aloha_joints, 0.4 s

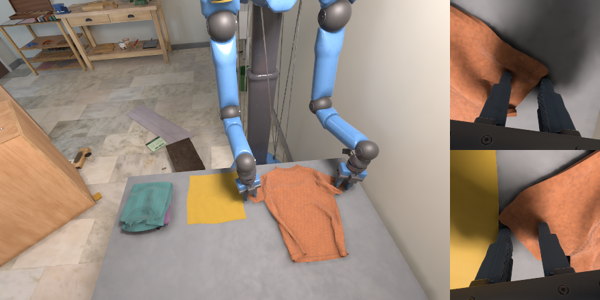R joints -6 8 91 5 -96 -7, 490 -155 815, 3 9 -100, -24 97 8, 34. L joints 9 7 92 5 -98 -23, 483 259 815, 3 -9 -100, 25 97 -8, 34. Torso joints 715. Base. Camera 966 -244 1643, -68 0 -73, 7 100 -6
[0.160, 0.123, 1.607, 0.096, -1.710, -0.396, 0.37, -0.102, 0.136, 1.588, 0.084, -1.682, -0.125, 0.36, 0.715, 0.000, 0.000, 0.000]

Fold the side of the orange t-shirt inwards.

[0.149, 0.121, 1.602, 0.099, -1.708, -0.387, 0.15, -0.112, 0.134, 1.581, 0.093, -1.673, -0.114, 0.16, 0.715, 0.000, 0.000, 0.000]
